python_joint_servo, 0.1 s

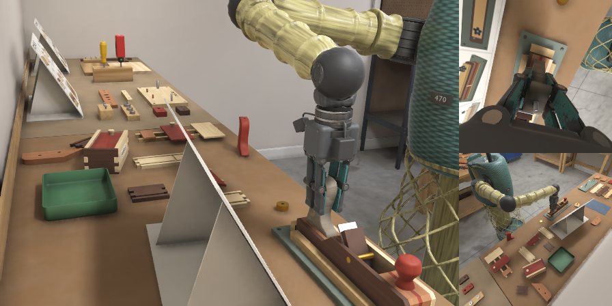R joints 101 16 77 96 -81 -79 -1, 709 126 965, 0 0 -100, -98 20 0, 23. Torso joints 646. Base. Camera 1278 674 1324, -52 -79 -34, -84 54 3
arm.servo_j([1.755, 0.276, 1.348, 1.670, -1.409, -1.380, -0.009])
arm.gripper.move(0.023)
torso.move(0.646)
base.move(0.000, 0.000, 0.000)

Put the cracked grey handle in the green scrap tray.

arm.servo_j([1.760, 0.277, 1.349, 1.670, -1.405, -1.382, -0.010])
arm.gripper.move(0.014)
